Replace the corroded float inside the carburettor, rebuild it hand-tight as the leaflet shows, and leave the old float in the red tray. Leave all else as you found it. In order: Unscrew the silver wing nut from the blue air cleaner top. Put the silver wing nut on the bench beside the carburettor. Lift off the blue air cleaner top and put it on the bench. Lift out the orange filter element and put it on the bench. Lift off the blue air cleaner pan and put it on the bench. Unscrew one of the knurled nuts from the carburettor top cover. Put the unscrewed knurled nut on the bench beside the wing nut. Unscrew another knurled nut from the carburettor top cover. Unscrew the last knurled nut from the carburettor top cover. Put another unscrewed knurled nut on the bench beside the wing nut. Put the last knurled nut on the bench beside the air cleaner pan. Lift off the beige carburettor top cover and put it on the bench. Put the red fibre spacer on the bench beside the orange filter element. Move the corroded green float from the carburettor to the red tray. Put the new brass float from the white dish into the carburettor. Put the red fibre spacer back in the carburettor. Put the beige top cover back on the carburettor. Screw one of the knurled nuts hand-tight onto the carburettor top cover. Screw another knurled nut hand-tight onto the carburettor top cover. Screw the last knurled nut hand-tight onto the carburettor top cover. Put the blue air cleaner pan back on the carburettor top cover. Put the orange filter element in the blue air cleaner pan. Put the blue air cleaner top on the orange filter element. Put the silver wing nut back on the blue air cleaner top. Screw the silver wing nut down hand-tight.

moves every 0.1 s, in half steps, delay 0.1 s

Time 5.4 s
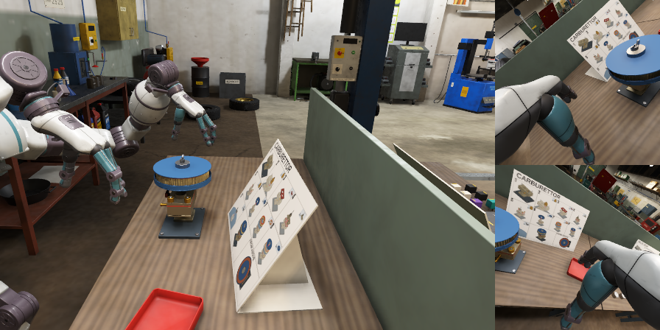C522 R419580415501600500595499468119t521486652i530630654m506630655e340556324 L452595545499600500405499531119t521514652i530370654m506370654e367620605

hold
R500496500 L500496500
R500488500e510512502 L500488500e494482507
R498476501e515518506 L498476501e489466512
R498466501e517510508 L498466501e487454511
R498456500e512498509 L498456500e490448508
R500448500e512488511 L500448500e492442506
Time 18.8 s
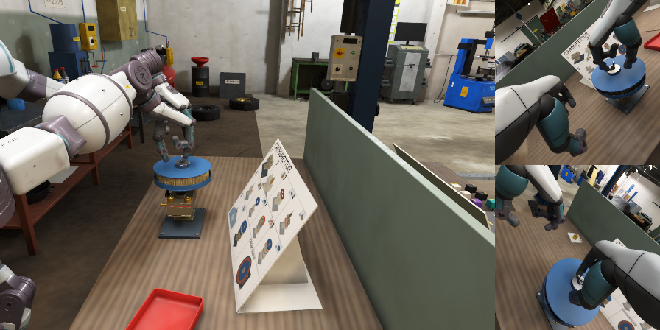C522 R450586485500600500586500551021t521530653i522589655m509554593e395561364 L442585531502600499405502532036t523480641i523403643m508446593e347589610

R469498471
R484498455i500495499
R504500454
R529500463i500495499
R545500480
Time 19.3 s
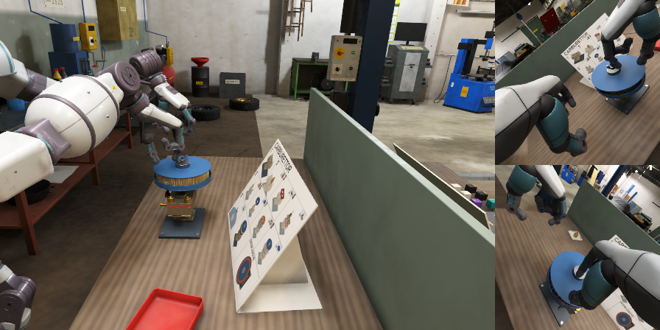C522 R445586478501600500586500552020t521530653i523585655m509554593e390561357 L441585532502600499405502532036t523480641i523403643m508446593e347589610

R548500502
R541502524i499503500e519492527
R524502541i499505501
R504500548i498506501
R480500543i499506501
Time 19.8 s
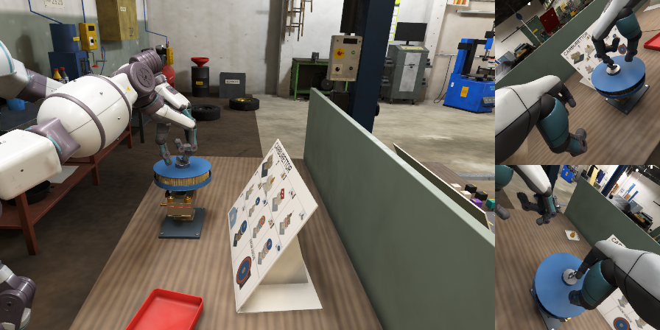C522 R454586479500600500586500552018t521530653i523582654m509554593e393560360 L442585531502600500405502532036t523480641i523403643m508446593e347589610

R463498531
R454498506i499502500
R455498486
R467498467i500497500
R486500455
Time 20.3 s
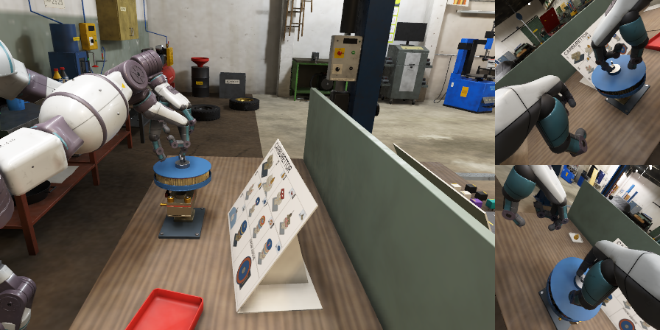C522 R447586484501600500586500552022t521530653i522591655m509554593e394561362 L442585532502600499405502532036t523480641i523403643m508446593e347589610

R510500454i500494499e481492463
R529500463i500494499
R545500482
R548500502
R541502526
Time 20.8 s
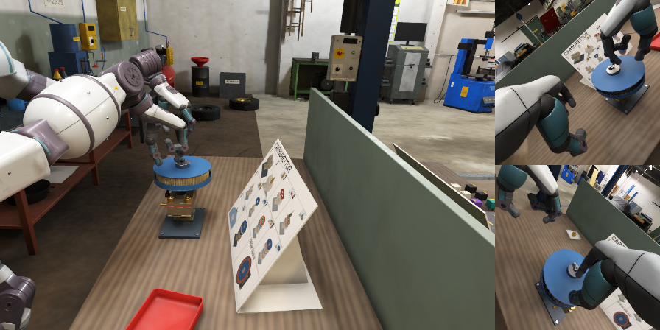C522 R449586475500600500585500552018t521530653i523583654m509554593e390560356 L441585531502600499405502532036t523480641i523403643m508446593e347590610

R526502541i499504501
R502500548i499505501
R480498543i499505501
R461498527e506498510
R452498508e496498492
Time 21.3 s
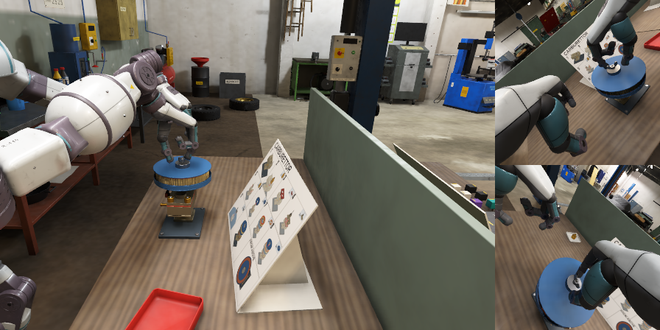C522 R453586484500600500586500551020t521530653i522587655m509554593e395561364 L442585532502600500405502532036t523480641i523403643m508446593e347590610

R455498484
R467500467i500497499
R490500456
R510500454i500496499
R531500465i500496499
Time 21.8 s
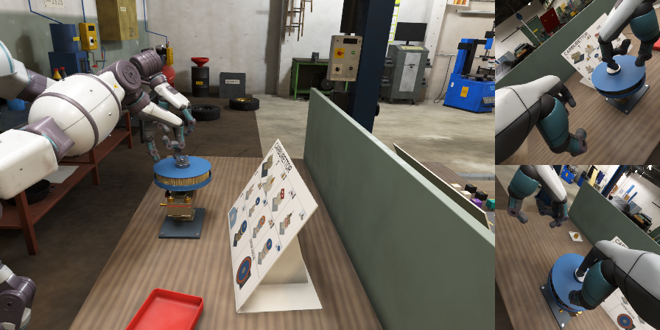C522 R445586480501600500586499552021t521530653i522589655m509554593e392561358 L441585532502600499405502532036t523480641i523403643m508446593e347590610

R545500482
R548500506
R541502524
R522502541i499504501e523494537
R502502548i499505501
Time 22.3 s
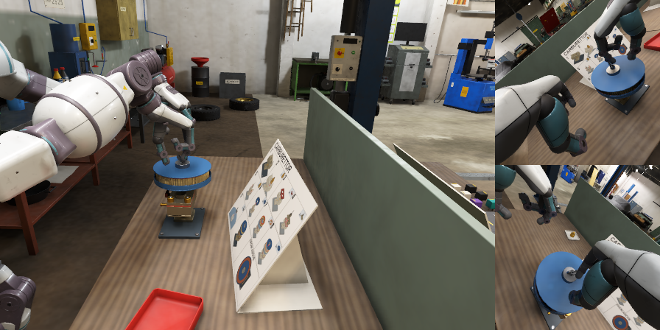C522 R453585477500600500586500552018t521530653i523582654m509554593e392561359 L441585531502600500405502532036t523480641i523403643m508446593e347590610

R476498541i499505501
R461498529
R452498506
R455498486
R469500465
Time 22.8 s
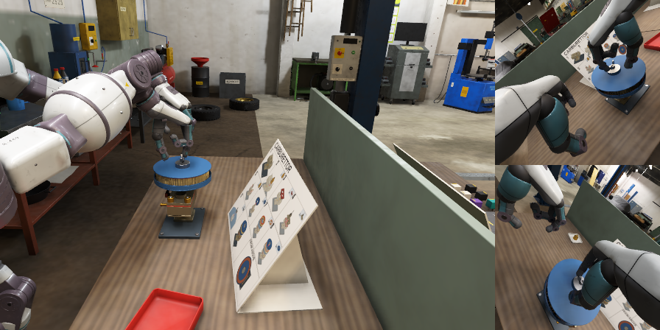C522 R449585485500600500586500552022t521530653i522590655m509554593e395561364 L442585532502600499405502532036t523480641i523403643m508446593e347590610

R490500454i500496499
R514500455
R531500463i500496499e489490476
R545500484i500498500
R548502504
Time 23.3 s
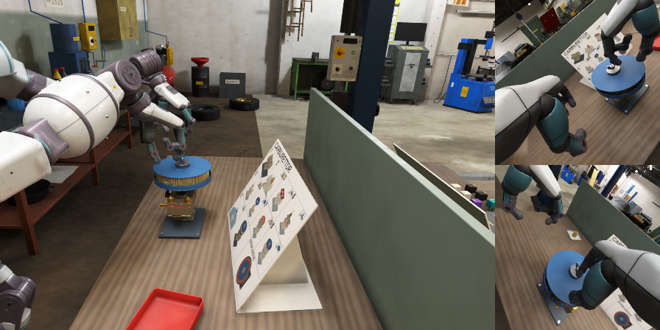C522 R447585476501600500585500552019t521530653i523585654m509554593e390561356 L441585531502600499405502532036t523480641i523403643m508446593e347590610

R539502528i499502501
R524502541i499504501
R498500548i499505501
R474498541i499504501
R465498525i499503500
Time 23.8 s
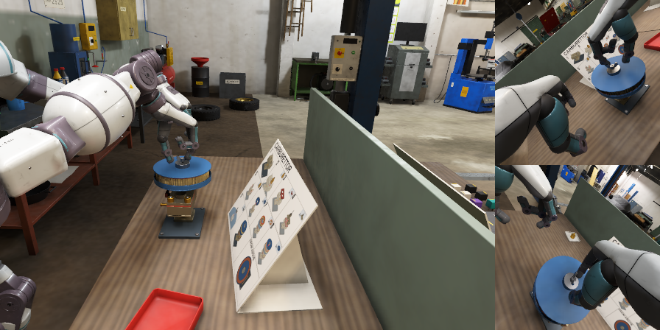C522 R454585482500600500586500551019t521530653i522585655m509554593e394560362 L442585531502600500405502532036t523480641i523403643m508446593e347590610

R470500509
R488498506i500499499
R508498510i500499500e506492508
R530498507
R544498496
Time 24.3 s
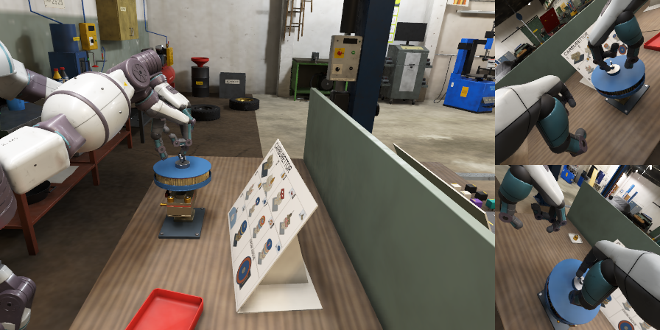C522 R450585486500600500586500552020t521530653i522587655m509554593e395561365 L441585531502600500405502532036t523480641i523403643m508446593e347590610

R543500480
R535500469
R519500475
hold
hold
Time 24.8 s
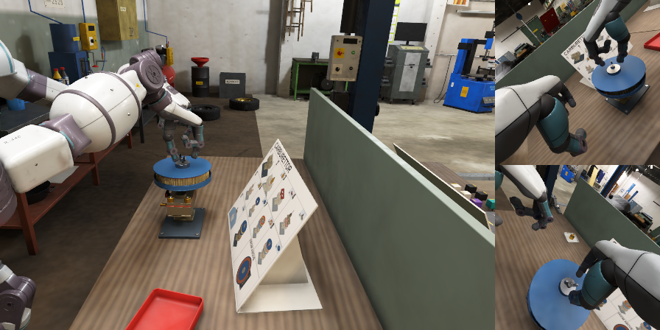C522 R458585481500600500586500552020t521530653i522587655m509554593e395559364 L442585531502600499405502532036t523480641i523403643m508446593e347590610

hold
hold
hold
hold
R502502500t500503500i500496500
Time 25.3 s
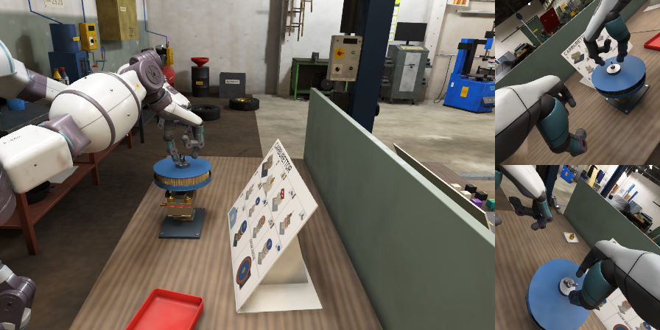C522 R458585482500600500586500552020t521530653i522587655m509554593e395559364 L442585532502600499405502532036t523480641i523403643m508446593e347590610

R504504502t500504500i501494500
R504506502t500504500i501494500
R502504502t500503500i501494500
Rt500503500i501494500
Rt500503500i501494500
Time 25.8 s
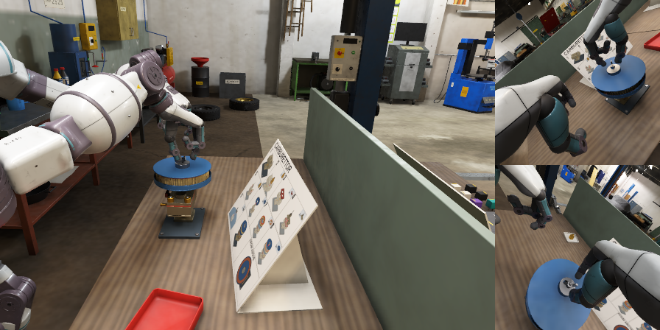C522 R459585482500600500586500552012t521534653i523580655m509554593e395560364 L442585532502600499405502532036t523480641i523403643m508446593e347590610

Rt500504500i500494500
Rt500504500i500494500
Rt500504500i501494500
Rt500504500i501494500
Rt500504500i501494500
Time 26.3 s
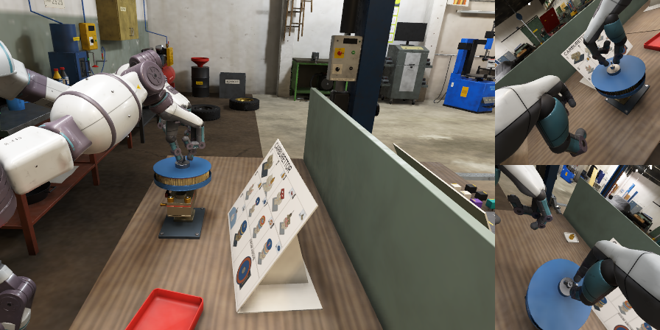C522 R459585482500600500586500552002t522540653i524571655m509554593e395560364 L442585531502600499405502532036t523480641i523403643m508446593e347590610

Rt499504500
Rt499504500
Rt499500500
Rt501503499i501495498m500500499
Rt501505498i501493497m500499496
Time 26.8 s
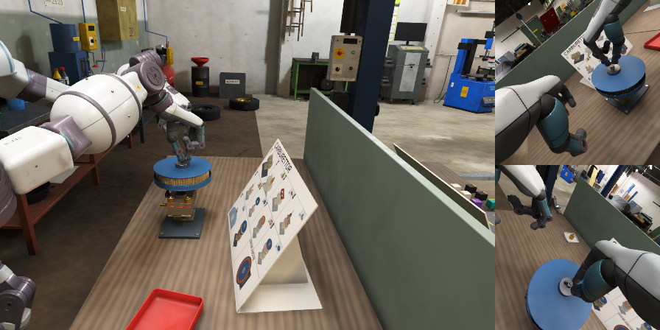C522 R459585482500600500586500552000t521544653i525566655m509554593e395560364 L442585531502600499405502532036t523480641i523403643m508446593e347590610

Ri501494498
R500500500502498500500t501505499m500500496
R502498502502484500500m500500496
R502498504500470500500m500500496
R504496504500462500500m500500496
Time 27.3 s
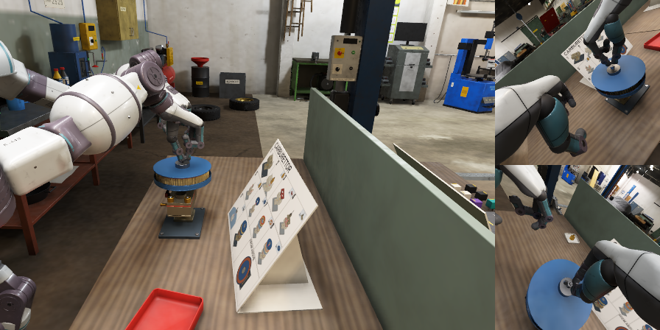C522 R459585482500600500584500555000t521544653i526564655m509554587e395560364 L442585531502600499405502532036t523480641i523403643m508446593e347590610

R504496504500464500500
R502490502502476500500m500501497e502490496
R500480502
R502462500500498502500
R500448500500502502500
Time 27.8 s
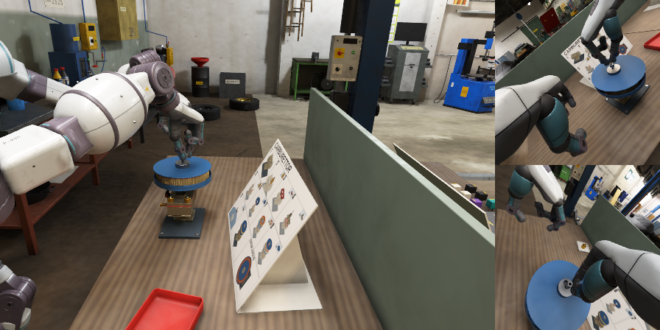C522 R460583483500600500568499573000t522544653i526564655m509554582e395558363 L442585532502600500405502532036t523480641i523403643m508446593e347590610

R487458483500512500500
R471484463500524500500
R464506449500532500500
R462518448500536500500
R464522453500540502500
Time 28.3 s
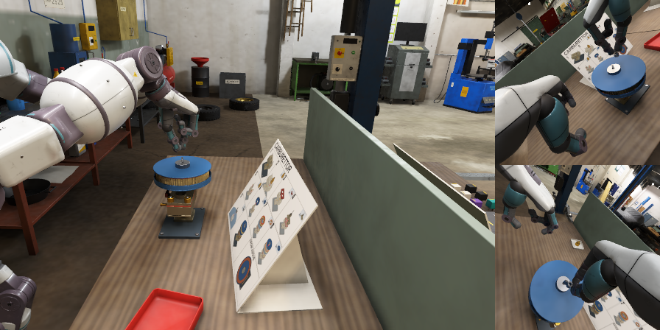C522 R455576477500600501577500563000t522544653i526564655m509555582e393555358 L442585532502600499405502532036t523480641i523403643m508446593e347590610

R466520455498540502500e477502467 L500500498
R466516455498540500500e479498469 L504500490
R464518453498540500500e479500473 L507500474500502500500
R464518455498540502500 L516500441
R466518455498540502500 L526494409
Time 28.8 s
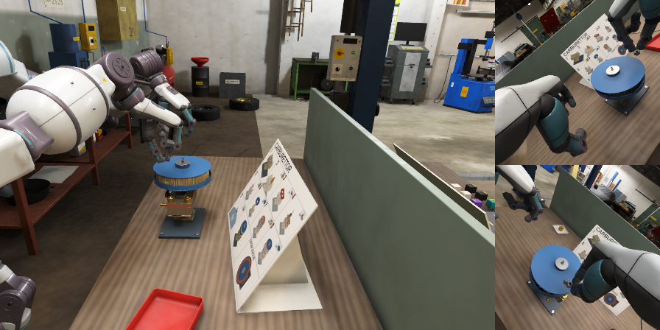C522 R446581465500600501594499533000t522544653i526564655m509555582e386557349 L442585529502600499405502532036t523480641i523403643m508446593e349590608

R466530453498536502500 L530496393
R468546453498534500500 L528498397
R471574461498528500500 L526496403
R475600473498522500500e473542483 L524496403
R479614477498518502500e470546487 L528492401
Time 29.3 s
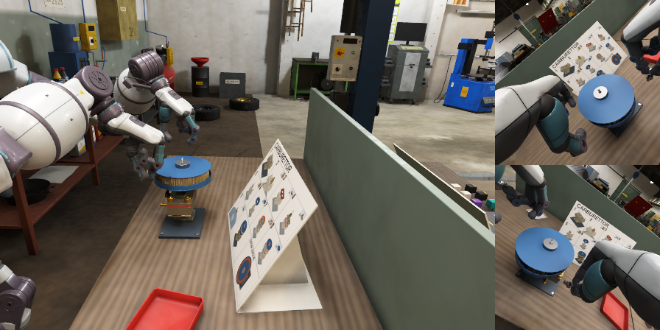C522 R438591454500600501600500502000t522544653i526564655m509555582e381562343 L449584505501600499405501533036t523480641i523403643m508446593e365592591

R483612477498518502500e472548489 L528492399
R481610475500518500500e468550491 L523506421
R479612475500518500500e468550491 L512534448
R481610481500516500500e468548493 L505546482
R486606489498512500500e474544499 L498546500
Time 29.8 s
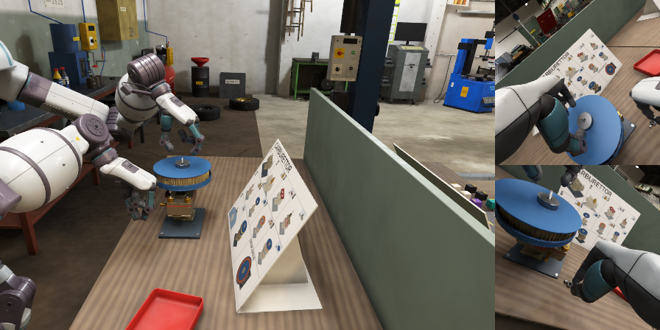C522 R433620447499600501599501486000t522544653i526564655m509555582e373574340 L455586484501600500405501533036t523480641i523403643m508446593e377593575

R494578496 L498530508
R500542500 L500514504
R502512500
hold
Rt501506498m500501499
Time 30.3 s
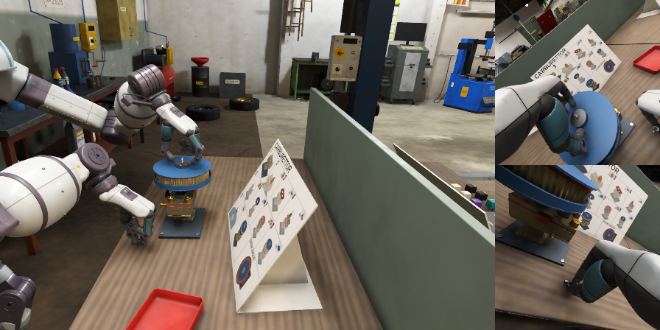C522 R432636446499600500598500481000t522544653i526564655m509555582e369581341 L454592484502600499406502533036t523480641i523403643m508446593e374596576

hold
hold
R500502500t501503499i500498499 L500512502t501497494i501504494
Rt500500501i500499500m500499501 L502522500t502496492i502505492
R500502500t500499500i500501500 L502526500502500500500t501496494i501504494
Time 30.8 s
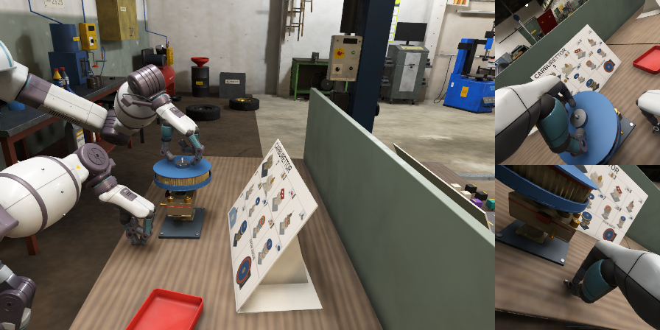C522 R432636446500600500598500481000t522544653i525565655m509556581e369581341 L454592484502600499405502533034t523479640i523404641m508446593e373596576

Rt500499500 L500518500t501496497i501504498
Rt500499500i500501500 Lt500497499i501504500
Ri499504500 Li501505500
Rt500496500i499510500 Lt500498500i500502500
R500498500t500492499i498519499m500500505 Lt500496500i500499500
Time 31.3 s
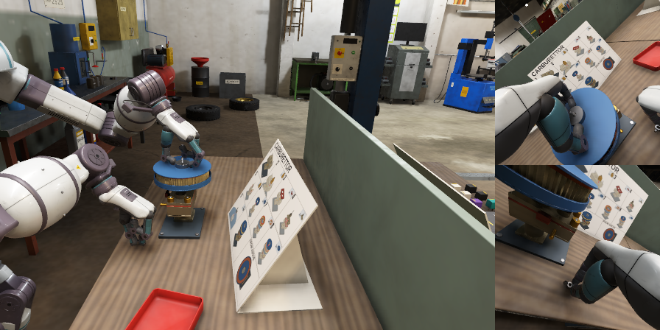C522 R432636446500600500598500481000t521541654i526563655m509555582e369581341 L455596485502600500405502533025t524474633i525411635m508446593e372598576

R500486500i497520499m500500507 L500502500t500495500
R500470500t500497500i498509500m500500507 Lt501494498i501507498m500500498
R502450502t500501501i499500501m500500506 Lt501488496i502516495m500501496
R502442500t500503500m500500503e512474496 Lt502482494i504521492
R504464490i500498500m500500502e504478490 Lm500500496
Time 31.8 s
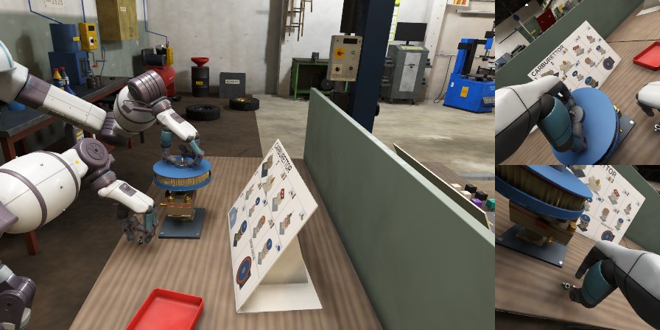C522 R432631446500600500598500481013t521534653i523581655m509554590e370580340 L455596485502600500405502533021t524471633i525413634m508446591e372598576

R505496480500500500500m500500501 Lt502480493i503520492m501500496
R503510482 Lm501500496
R502504492m500500501 L500500498m500500496
L500486500
L500472500m500500496
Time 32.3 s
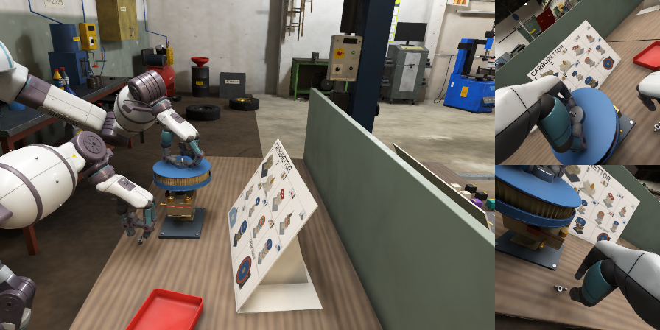C522 R432627443500600500598500481009t521537653i523579655m509554592e369577338 L455596484501600500405501533020t523471633i525414634m509446585e372598576

L500462498
L500460496m500499497
L500444498e522470499
R500500500 L500434508
L496452544m500499499
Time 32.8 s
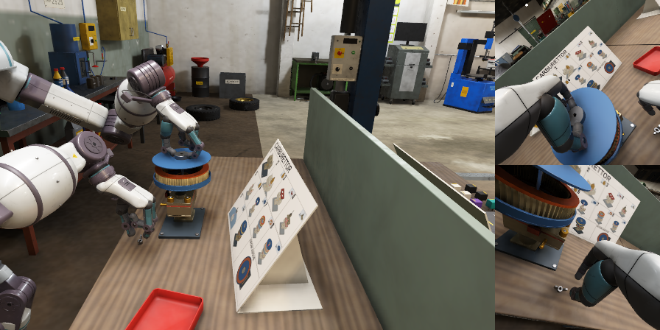C522 R433627443500600500598500481009t521537653i523579655m509554593e369577338 L455588484502600500406502533021t524471634i525414634m509445580e376594575

L493486582
L492504612
L491506622
L489512620
L490526612
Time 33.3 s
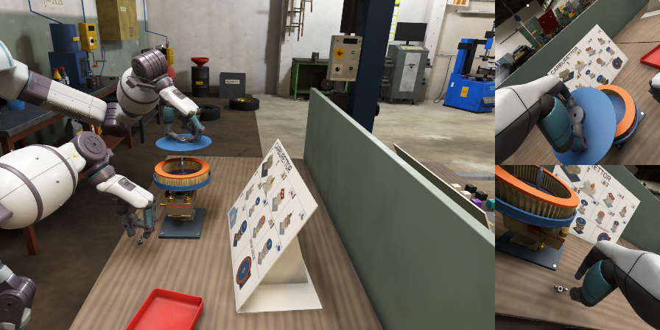C522 R433627443500600500598500481009t521537653i523579655m509554593e369577338 L453582504502600500406502533021t524471634i525414634m509444579e369591589

L490540608
L492550604
L492568594
L495582580
L493592570
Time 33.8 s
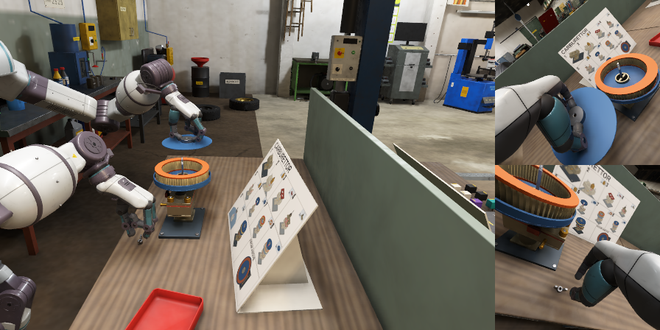C522 R433627443500600500598500481009t521537653i523579655m509554593e369577338 L451593531502600500406502533021t524471634i525414634m509444579e349593606

L493590568
L493590568
L493590570
L493590572
L493590576
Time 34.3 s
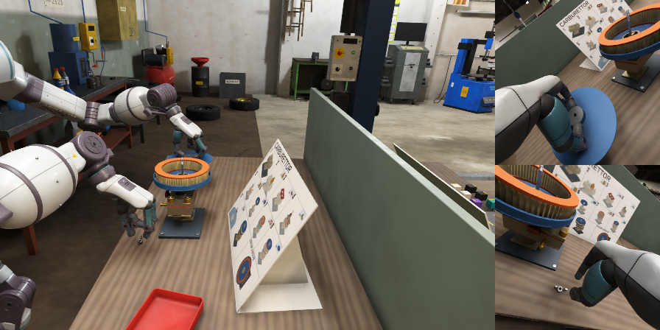C522 R433627443500600500598500481009t521537653i523579655m509554593e369577338 L450617548501600500406501533021t524471634i525414634m509444579e332596614

L494598564
L496600550
L497578522
L500542502
L500514492
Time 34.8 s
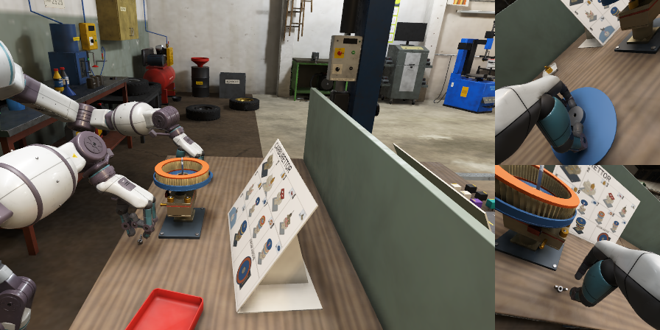C522 R433627443500600500598500481009t521537653i523579655m509554593e369577338 L448640562501600500406501533021t524471634i525414634m509444579e320599617

hold
L500500498
hold
hold
hold
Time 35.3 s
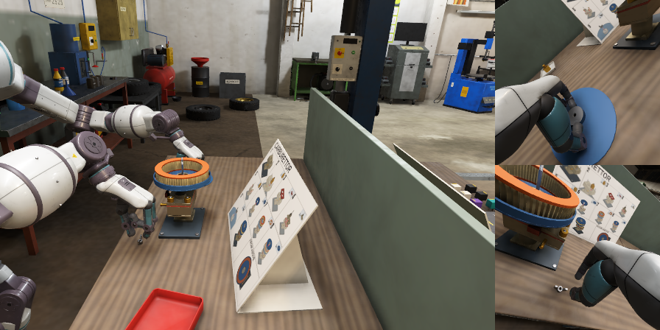C522 R433627443500600500598500481009t521537653i523579655m509554593e369577338 L448642561501600500406501533021t523471633i525414635m509444579e320600616

hold
Rt500495502i500507502m499500505
Rt500479503i501523503m499503523
Rt500463502i504539501m497528550
Rt501462498i505536497m497566552
Rt500470495i506525495m499562532
Rt500484496m500543509
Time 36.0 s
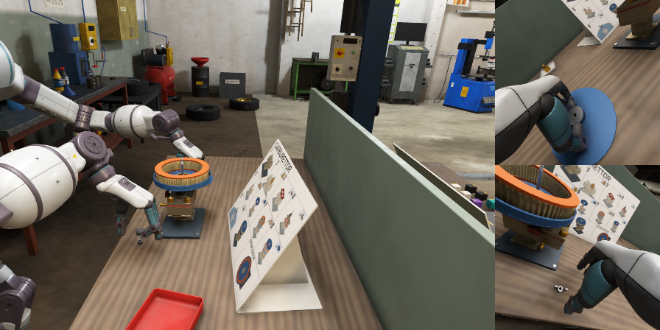C522 R433627443500600500598500481078t521502656i527618657m505584646e369577338 L448642561501600500406501533021t523471633i525414635m509444579e320600616

Rm501519500 Lt503479492i503519493
Ri500502500
hold
hold
hold
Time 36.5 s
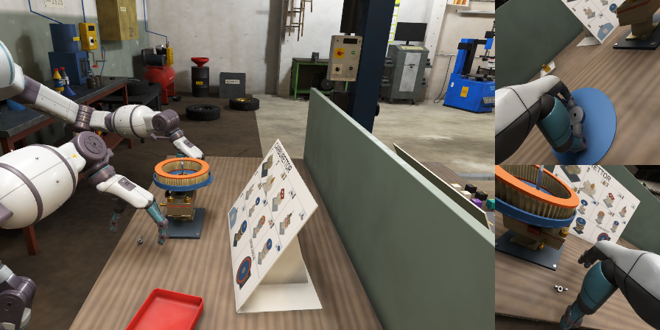C522 R433627443500600500598500481119t521486652i530631653m506629654e369577338 L448642561501600500406501533021t523471633i525414635m509444579e320600616

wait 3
R502482504500498498500t500508502i500498501m500498501 L500502500t502484494i502515495
R504460510500494498500t500511501i500495501m500494500 L500504500t501495499i501505499
R505426520500490496500t500513501i500492501m500491500e522470505 Lt500501500i500500501
R507402526500488496500t500511500i500491500m500490500e530460507 Li500499500
R507392528500488494500t500510500i500491500m500490500e532456511 Lt500501500
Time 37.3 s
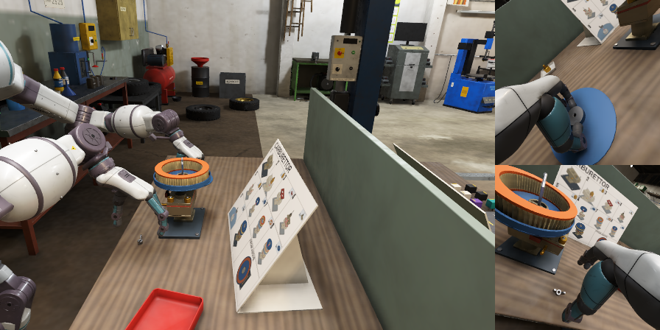C522 R433620445501600500599499485106t521497653i530624655m506623654e371574338 L448642561502600500406501533022t523471634i525413635m509444579e320600616

R507396528500488496500t500510500i500491500m500489500e530458511 Lt500501500i500499500
R507396528502486496500t500511500i500490500m500489500e530458513 Lt500503500i499497500
R509398528500486494500t500511500i500489500m500489500e530458513 L500500502t497507504i498493503m500501504
R511416538500482492500t500511500i500489500m500490500e529466521 L500486502t501511509i498491507m500501508
R514438555500476490500t500503500i500490500m500490500e529478527 L502468502t499510508i497490508m500502509
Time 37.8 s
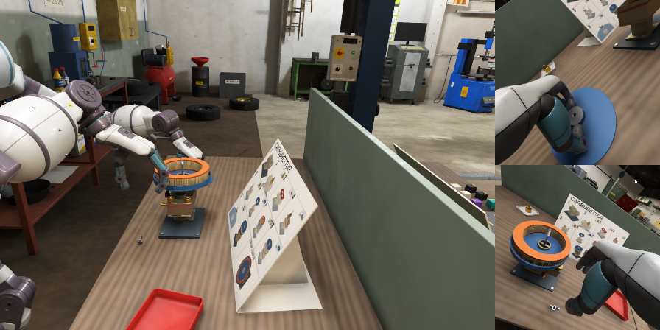C522 R435593452506600501600494496072t521514653i530607655m506606654e379564342 L448642561502600500406502533027t523475634i525410635m509445580e320600616

R515464565502470490500t500501500i500495500m499495500e525490525 L500446500t500507506i499495505m500500508
R515478565502468488500t500502500i500495500m499495500e519494521 L496434494t498500501i500501501m500500505
R515476565503466486500i500496500m500497500 L491466484t499497499i501503499m500499503
R513472565503466484500i500497500m500498500 L487508475t501496498m500500502
R514490561503472486500t501510499i500493499m500496499 L489528480i500501499
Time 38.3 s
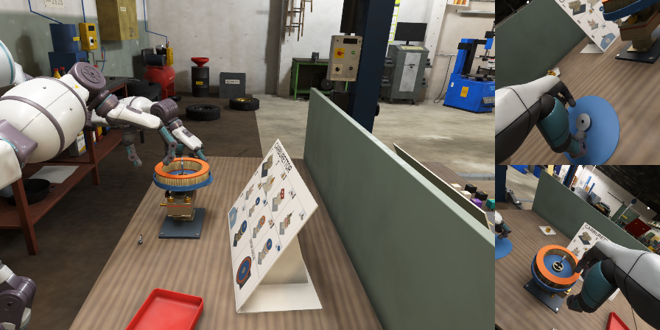C522 R439582467515599504597484521055t521520653i530596655m506595655e385560348 L448631560502600500406502533038t521483642i523403643m509446591e322597618

R512514551502480490500t500501500i500499500m500499500 Lt501499499m500500501
R507538526m500501500
R500548504502496498500
R498536494
R498516494t500499500
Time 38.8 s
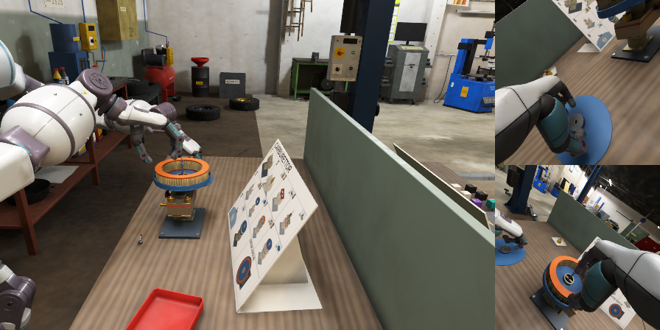C522 R441586477521598507591478535051t522522653i530594655m506595654e386564352 L447634558502600500406501533035t523480641i523404642m509446593e321598617

R500502500502500500500
R500500502
Re500492498
hold
hold
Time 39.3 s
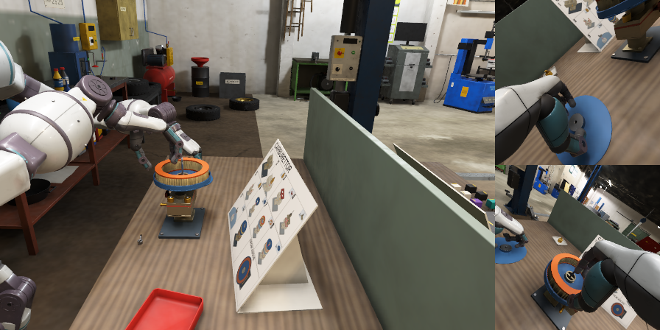C522 R441588477521597508591478535052t521522653i530594655m506595654e385565351 L446634558502600500406501533035t523480641i523404642m509446593e321598617

hold
hold
R496520498t500504500i500496500m500497500 Lt501497494i501503494
R492538498t500505500i500495500m500495500 Lt502493493i502507494
R492544498i500495500 Lt501491494i502509495
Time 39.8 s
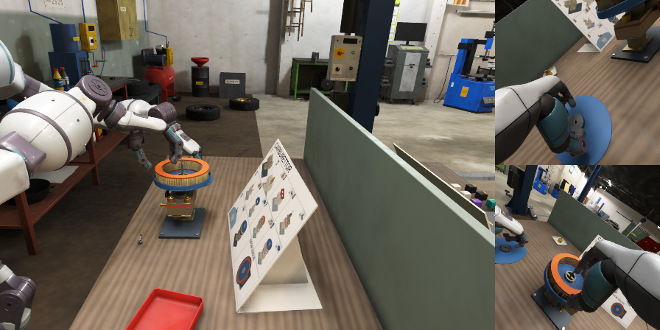C522 R441589477521597508591477535051t522522653i530593655m506594654e385565350 L446634557502600500406502533033t523479639i523405640m509446593e321598617

R496532500t500504500i500495500m500495500 Lt500490498i501510499
R500518500t500504500i500495500m500495500 Lt500493499i501506499
Ri500495500m500495500 Li500505500
Rt500504500i500495500m500495500 Lt500499500i500503500
Rt500504500i500495500m500495500
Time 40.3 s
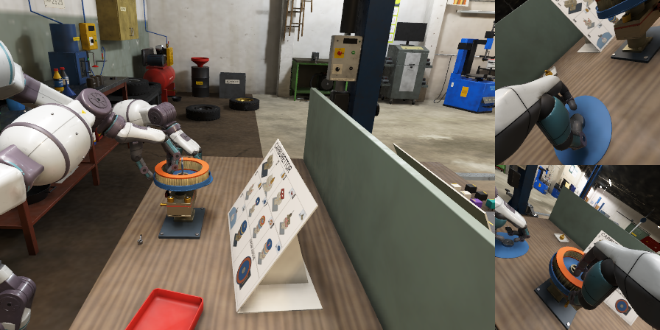C522 R440596476521597508591477535036t522529653i530584655m506586654e383569350 L446634557502600500406501533015t524467633i526417635m509446593e321598617

Rt500504500i500494500m500495500 Lt500498500
Rt500504500i500494500m500495500 Lt501499499i501502499m500500499
Rt499504500i500494500m500495500 Lt501500500i500499500m499500500
Rt499504500i500494500m500495500 Lt500499500i500499500m499500500
Rt500505500i500494500m500495500 Lm500500501
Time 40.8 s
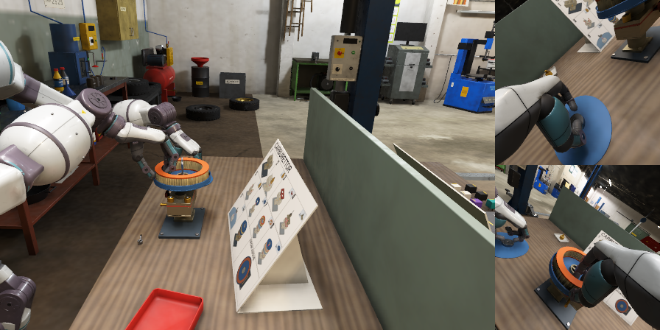C522 R440596476521597508591477535022t522535653i529576655m506578654e383569350 L446634557502600500406501533012t524466633i526420635m508446592e321598617

Rt500500499i500494500m501500500 Lt500499500
Rt500506498i500496498m500498499
Rt501516496i500491496m500495498
Rt503526493i500486494m500492497
Rt503526492i500484494
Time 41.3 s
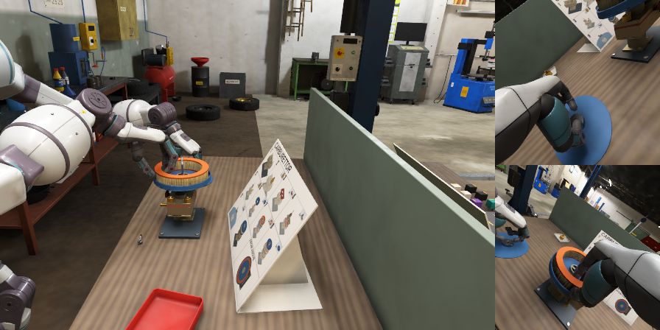C522 R440596476521597508591478535016t521536653i530571655m506575654e383569350 L446634557502600500406501533012t524465633i526418635m508446593e321598617

Rt503526491i499483493m500491496
hold
R500500500t502525492
Ri500482493
R500498500
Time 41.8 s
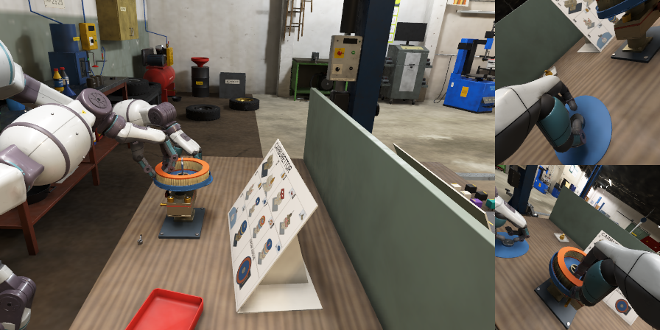C522 R440596476521597508591478535014t521538653i529572655m505575654e383569350 L446634557502600500406501533012t524465633i526418635m508446593e321598617

R500496500
R500494500 L498492490498500498500
R500494500 L495480476
R500488500 L490456448496500496500
R500482500 L487436421496502494500
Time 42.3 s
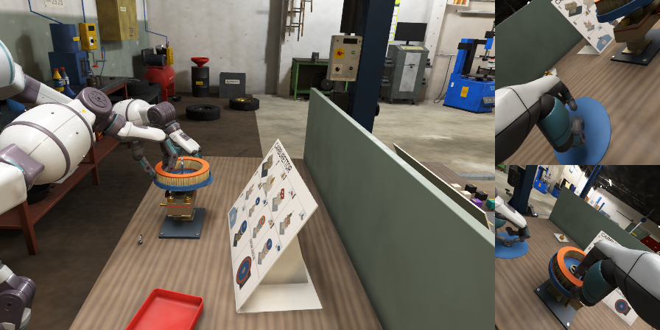C522 R440595477521597508591478535014t521538653i530571655m505575654e383569350 L446633555503600499406503533012t524465633i526418635m508446593e321598617

R500468498e510478500 L486426407496502494500
R500456498e512472500 L486428409496502494500
R500446500e514470505 L485430413496502494500
R500440504e516470509 L487430415496502494500
R500430502e516464509 L487430415496502494500e549504470
